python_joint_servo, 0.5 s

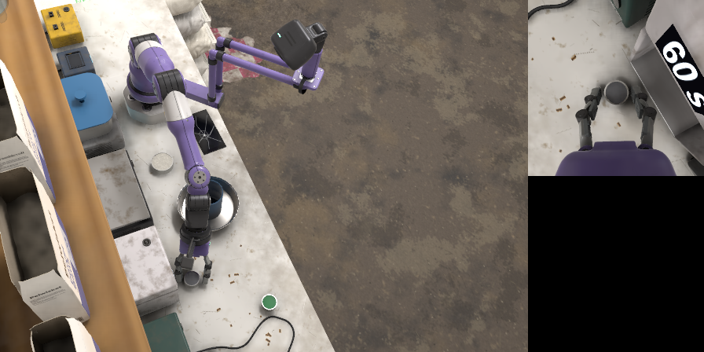R joints -43 56 67 15 29 -163, 419 313 18, 48 15 -87, 28 -96 0, 48. Camera 792 505 1225, -49 -10 -86, -36 93 10
arm.servo_j([-0.755, 0.985, 1.168, 0.255, 0.498, -2.851])
arm.gripper.move(0.048)

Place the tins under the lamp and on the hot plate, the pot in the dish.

arm.servo_j([-0.756, 0.969, 1.183, 0.256, 0.499, -2.851])
arm.gripper.move(0.000)
